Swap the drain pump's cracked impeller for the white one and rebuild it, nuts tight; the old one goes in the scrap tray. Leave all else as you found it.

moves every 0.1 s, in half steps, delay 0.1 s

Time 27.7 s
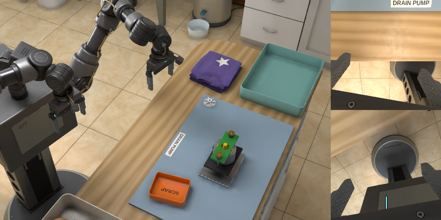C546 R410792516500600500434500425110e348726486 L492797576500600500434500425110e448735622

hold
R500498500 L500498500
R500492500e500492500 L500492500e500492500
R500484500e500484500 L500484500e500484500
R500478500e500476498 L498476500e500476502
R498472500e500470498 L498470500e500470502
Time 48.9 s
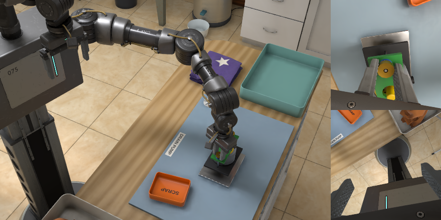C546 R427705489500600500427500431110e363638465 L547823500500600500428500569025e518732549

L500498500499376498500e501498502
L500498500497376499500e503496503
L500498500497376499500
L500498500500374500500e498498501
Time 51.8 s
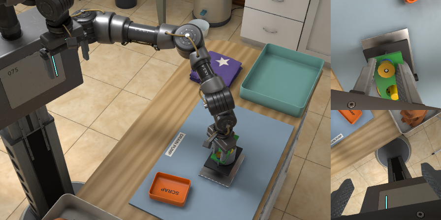C546 R427705489500600500427500431110e362639465 L547823500500600500455500589033e517725547

L498500501500624500500e502498501
L500500500500624500500e501504502
L501500502502622499500
L500500500500624500500e502500499
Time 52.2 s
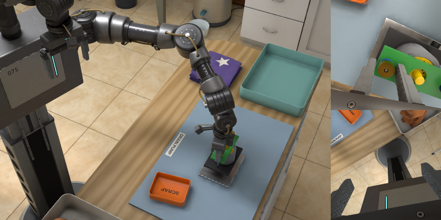C546 R427705489500600500427500431110e363638465 L547823500500600500541500591033e517725547

L499498498500624500500e501506502
L500498500500624500500
L500500500500624500500e502498499
L500500500500624500500e502502501
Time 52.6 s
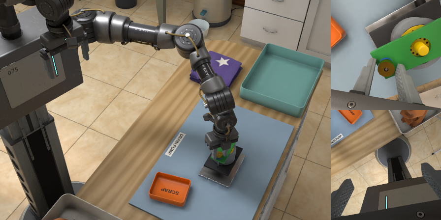C546 R427705489500600500427500431110e363638465 L547823500500600500596500526033e517724546

L500500500500622500500e502504501
L500500500500624500500
L498500501500608500486
L498498501500526500500
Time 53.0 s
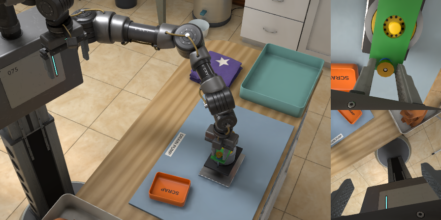C546 R427705489500600500427500431110e363638465 L547823500500600500581500442033e517724546

L499498498500434500500
L500500500500386500500
L500500500500376500500
L500500500500376500500
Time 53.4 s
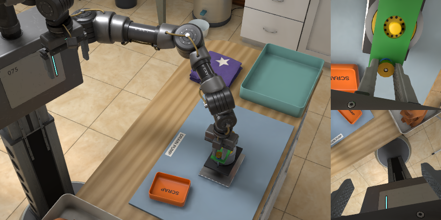C546 R427705489500600500427500431110e363638465 L547823500500600500592500461025e518725547

L500500500500374500490
L500500500499376498500
L500500500499376498500
L500500500497376499500e504508505
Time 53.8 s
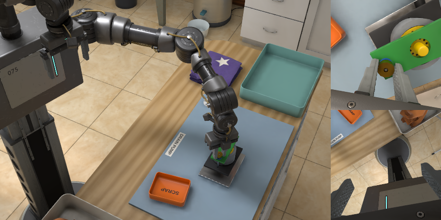C546 R427705489500600500427500431110e363638465 L547823500500600500582500557025e518732549

L500500500497376499500e503498503
L499500498500376500500
L499500498500376500500e497502499
L499500498498376501500e502498499
